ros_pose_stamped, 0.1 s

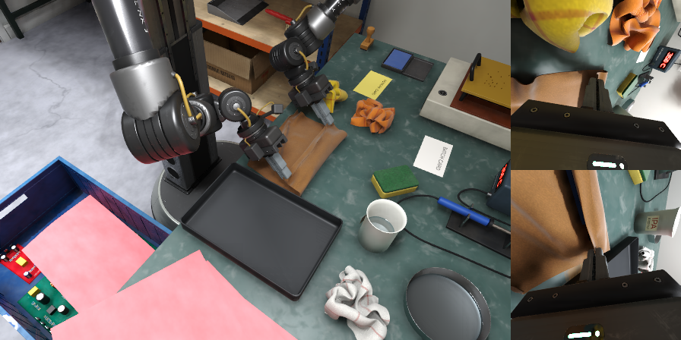R 396 -154 40, 70 0 -72, 72 0 70, 2. L 398 70 40, 69 -1 -72, 72 -1 69, 2. Base. Camera 637 -634 741, -35 51 -79, 83 56 0
right_pose: {position: {x: 0.3956, y: -0.1543, z: 0.0401}, orientation: {x: 0.656, y: 0.655, z: 0.264, w: 0.266}}
right_gripper: {position: 0.0023}
left_pose: {position: {x: 0.3975, y: 0.0705, z: 0.0400}, orientation: {x: 0.660, y: 0.652, z: 0.261, w: 0.266}}
left_gripper: {position: 0.0024}
base: {forward: 0.0000, left: 0.0000, turn_left: 0.000}

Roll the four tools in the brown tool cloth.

right_pose: {position: {x: 0.3967, y: -0.1547, z: 0.0365}, orientation: {x: 0.656, y: 0.655, z: 0.264, w: 0.266}}
right_gripper: {position: 0.0030}
left_pose: {position: {x: 0.3989, y: 0.0708, z: 0.0364}, orientation: {x: 0.660, y: 0.652, z: 0.262, w: 0.266}}
left_gripper: {position: 0.0031}
base: {forward: -0.0001, left: 0.0000, turn_left: 0.000}
